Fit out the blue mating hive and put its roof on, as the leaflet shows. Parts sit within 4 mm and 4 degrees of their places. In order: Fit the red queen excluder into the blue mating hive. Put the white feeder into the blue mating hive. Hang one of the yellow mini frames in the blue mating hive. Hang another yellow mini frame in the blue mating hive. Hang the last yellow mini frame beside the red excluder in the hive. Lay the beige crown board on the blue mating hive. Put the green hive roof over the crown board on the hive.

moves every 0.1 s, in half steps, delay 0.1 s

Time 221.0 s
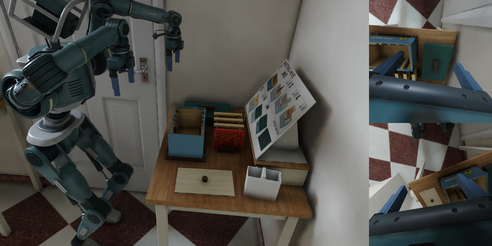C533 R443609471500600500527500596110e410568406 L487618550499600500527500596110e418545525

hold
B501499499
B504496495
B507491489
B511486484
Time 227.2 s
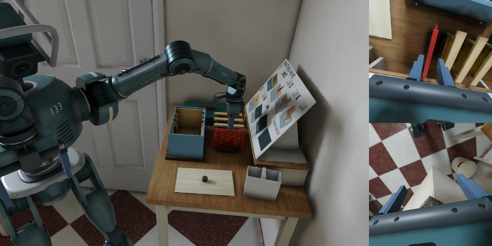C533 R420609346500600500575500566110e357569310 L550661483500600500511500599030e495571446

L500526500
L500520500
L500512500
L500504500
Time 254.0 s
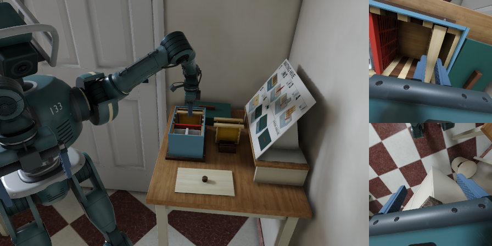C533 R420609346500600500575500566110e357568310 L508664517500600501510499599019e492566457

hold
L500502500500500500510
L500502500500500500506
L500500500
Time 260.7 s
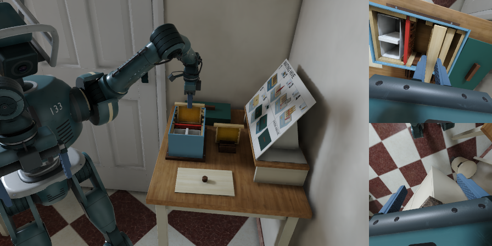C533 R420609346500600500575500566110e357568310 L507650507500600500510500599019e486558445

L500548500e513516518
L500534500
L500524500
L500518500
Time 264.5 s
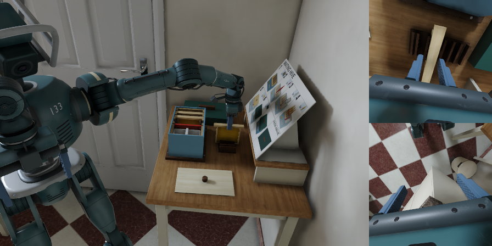C533 R420609346500600500575500566110e357568310 L552668495500600500511500599033e501585448

hold
L500500500500500500467
hold
hold
hold
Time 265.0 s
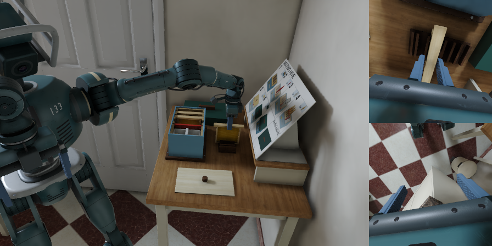C533 R420609346500600500575500566110e357568310 L552669495500600500511500599022e501585448

hold
hold
L500494500
L500482500
L500460500
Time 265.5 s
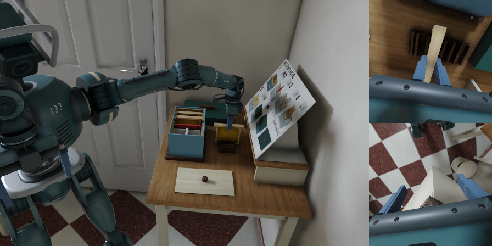C533 R420609346500600500575500566110e357568310 L552668495500600500511500599019e501585448

L500434500e487464498
L500416500
L500406500
L497404499
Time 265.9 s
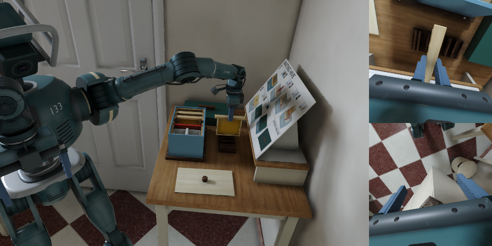C533 R420609346500600500575500566110e357568310 L552655495500600500511500599019e499578448

L491402501
L469418503
L437442503e464444475
L415466503e459444467
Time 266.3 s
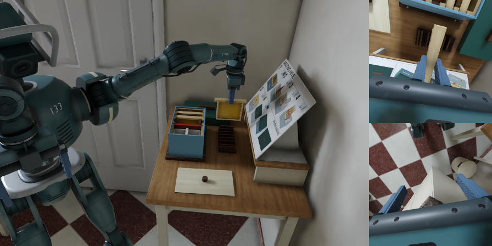C533 R420609346500600500575500566110e357568310 L549634496500600500511500599019e494569445

L404486504e459454464
L400498505e460460466
L399502503e461462470
L403504503e462468476
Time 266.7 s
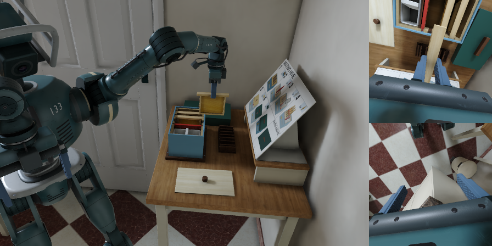C533 R420609346500600500575500566110e357568310 L528630497501600500511500599019e485557438

L407508505501498502500e466474483
L425514504e477482488
L454520502e491492496
L479518501e498498501
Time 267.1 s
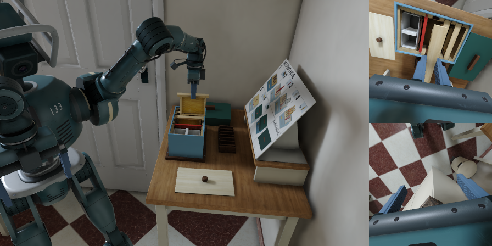C533 R420609346500600500575500566110e357568310 L508631497500600501510499599019e477551434

L493510500
hold
hold
hold
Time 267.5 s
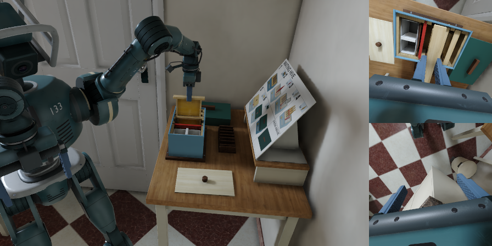C533 R420609346500600500575500566110e357568310 L505634497500600501510499599019e477551434

L503514501
L503530501500502500500
L500554500
L500574500
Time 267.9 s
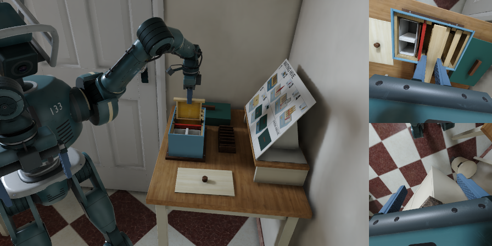C533 R420609346500600500575500566110e357568310 L506638498500600501511499599019e478552435

L500584500
L499584498e527520533
L500566500
L500546500
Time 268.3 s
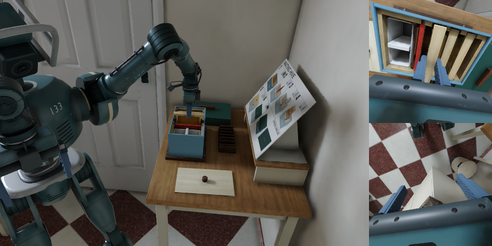C533 R421609346500600500575500566110e357568310 L506657498500600501511499599019e484557440

L499532498
L499526498
L500520500
L500514500
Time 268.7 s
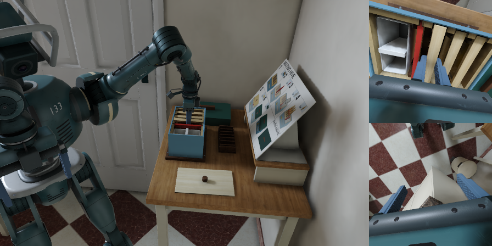C533 R420609346500600500575500566110e357568310 L506664498500600501511499599019e487559444

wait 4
L501502502
hold
hold
L501502502500500500510
L501502502500500500506
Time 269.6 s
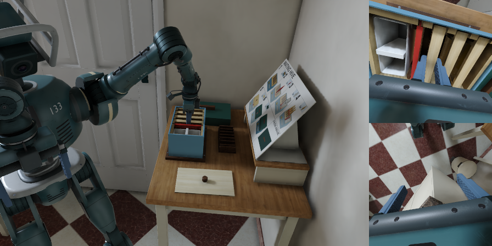C533 R420609346500600500575500566110e357568310 L506665498500600501511499599019e488560445

hold
hold
L500496500
L500484500
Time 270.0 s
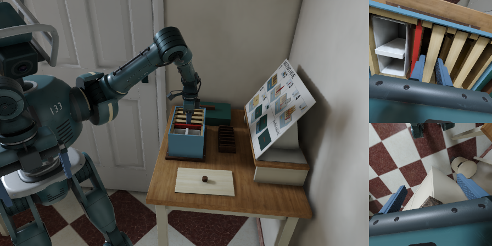C533 R420609346500600500575500566110e357568310 L506665498500600501511500599025e488560445

L501470495500502500500
L506456475500512500500
L511448453500524500517
L516462427500540500500e459472448
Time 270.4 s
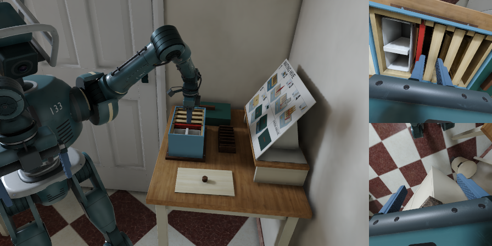C533 R420609347500600500575500566110e357568310 L506659496500600501515499599025e485558440

L520484410500554500500e459476452
L522498405500560500500e465484454
L523500404500560500500e467488457
L521500403498560501500e469490460
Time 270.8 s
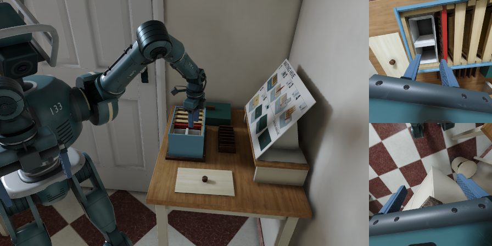C533 R420609346500600500575500566110e357568310 L511654477500600501551499586042e477553429

L521500403498560501500e470494462
L523500404500560500500e473496467
L523502404500560500500
L523512407500558500500
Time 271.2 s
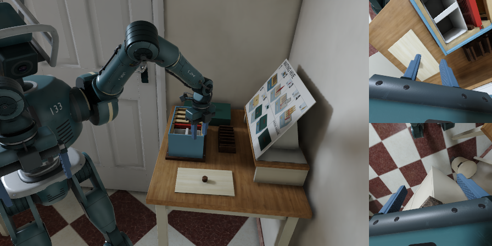C533 R420609346500600500575500566110e357568310 L515654455500600501584500554042e470551420

L520528413498558501500
L515554432497560499500
L512578455497556499500
L507590477500538500500e554536519
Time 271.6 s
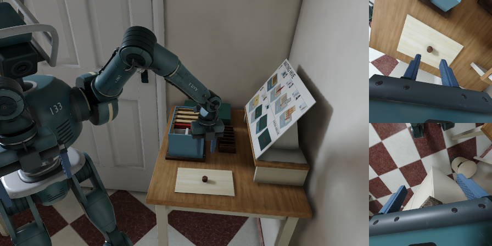C533 R420609346500600500575500566110e357568310 L520661437500600501599500510042e470554415

L502588492499518498500e552538520
L499566498e539532514
L500540500e524522509
L500518500500500500500e512510504
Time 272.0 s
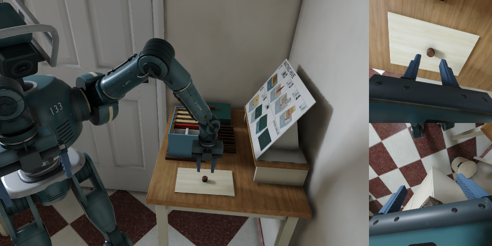C533 R421609346500600500575500566110e357568310 L520679434500600501600500492042e481562418

hold
L500500500
hold
L500502500
L500510500
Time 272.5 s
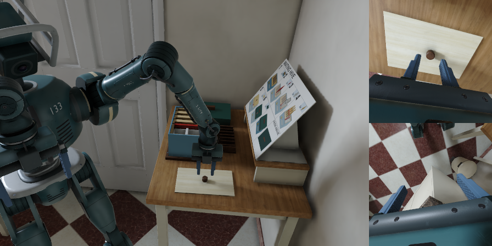C533 R420609346500600500575500566110e357568310 L520682434500600501600500492042e482564419

L500522500
L500530500
L500534500
L500530500
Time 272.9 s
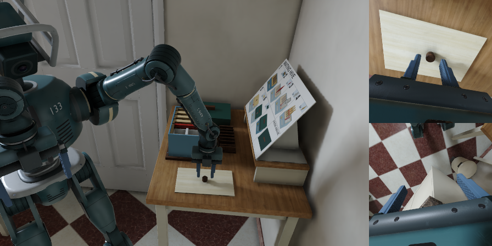C533 R420609346500600500575500566110e357568310 L520686434500600501600500492042e485566419

L500524500500500500460
L500512500500500500460
L500504500500500500460
hold
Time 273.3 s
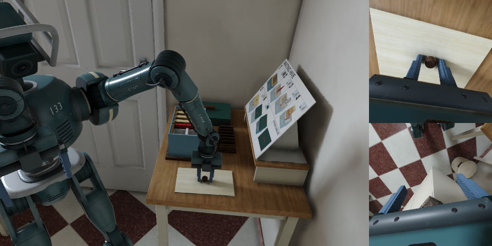C533 R420609346500600500575500566110e357568310 L520691434500600501600501492031e487570420

hold
hold
L499496498
L499486498
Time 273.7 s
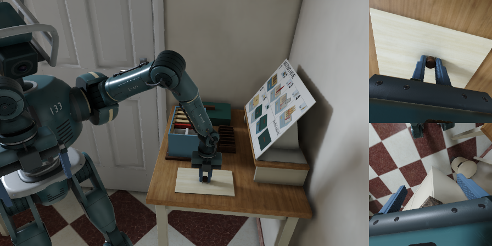C533 R420609346500600500575500566110e357568310 L520691434500600501600501492021e487570420

L500470500
L500442500
L500416500
L500402500
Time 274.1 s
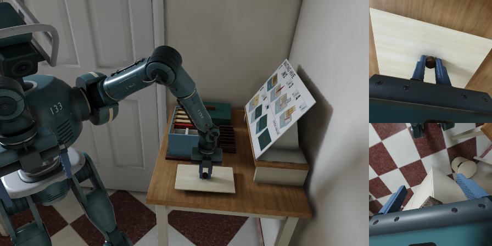C533 R421609346500600500575500566110e357568310 L520684433500600501600500492021e483565419

L501398502e441446496
L498400508500494500500
L496408516500486500500
L492430537500470500500
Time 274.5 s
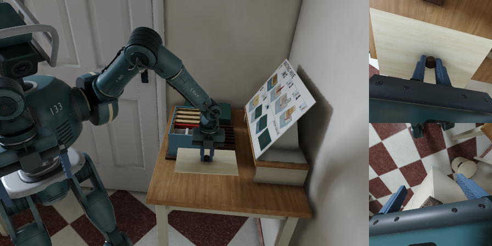C533 R420609346500600500575500566110e357569310 L520662434500600500600500494021e470553417

L486456558500454500500
L483478571501446502500
L484492578501446502500
L482500579500446500500e518498526
